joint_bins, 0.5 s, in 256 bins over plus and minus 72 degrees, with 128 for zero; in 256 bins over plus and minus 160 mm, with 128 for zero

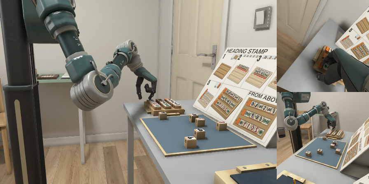R joints 21 25 -52 125 7 -96 56, 409 -12 48, -9 2 -100, 100 2 -9, 16, tips 15 24 125, 15 68 125, 7 43 74, -10 40 66, -21 39 60. Torso joints 727. Base. Camera 196 -936 263, 19 96 -20, 98 -19 0

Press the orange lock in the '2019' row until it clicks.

136 126 131 123 134 126 125 47 128 128 128 128 128 128 128 128 128 128 128 128 128 128 128 129 128 128 128
